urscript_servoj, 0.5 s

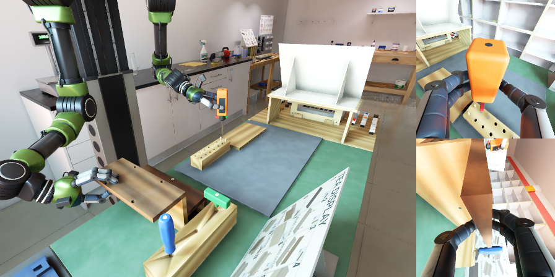R joints 53 -3 89 48 -102 -105, 421 -319 142, 56 83 1, 0 -1 100, 8, tips 0 -12 144, 12 13 146, -12 13 146. L joints -31 -32 131 -39 -34 146, 442 180 238, 78 49 -39, 54 -84 0, 35, tips 0 25 144, 12 -27 146, -12 -27 146. Torso joints 727. Base. Camera 932 -538 534, -55 70 -46, 79 61 -1
servoj([0.9246, -0.0578, 1.5621, 0.8415, -1.7774, -1.8360]) # right
rq_move(239) # right
set_thumb([0.000, -0.012, 0.144]) # right
set_index([0.012, 0.013, 0.146]) # right
set_middle([-0.012, 0.013, 0.146]) # right
servoj([-0.5491, -0.5653, 2.2868, -0.6861, -0.5867, 2.5517]) # left
rq_move(185) # left
set_thumb([0.000, 0.025, 0.144]) # left
set_index([0.012, -0.027, 0.146]) # left
set_middle([-0.012, -0.027, 0.146]) # left
set_torso([0.727])
set_base([0.000, 0.000, 0.0000])

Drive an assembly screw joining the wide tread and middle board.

servoj([0.9267, -0.0578, 1.5643, 0.8379, -1.7794, -1.8364]) # right
rq_move(255) # right
set_thumb([0.000, 0.025, 0.117]) # right
set_index([0.012, -0.022, 0.126]) # right
set_middle([-0.012, -0.022, 0.126]) # right
servoj([-0.5619, -0.5542, 2.2287, -0.7464, -0.5676, 2.6096]) # left
rq_move(215) # left
set_thumb([0.000, -0.013, 0.125]) # left
set_index([0.012, 0.010, 0.129]) # left
set_middle([-0.012, 0.011, 0.128]) # left
set_base([0.000, 0.000, -0.0001])
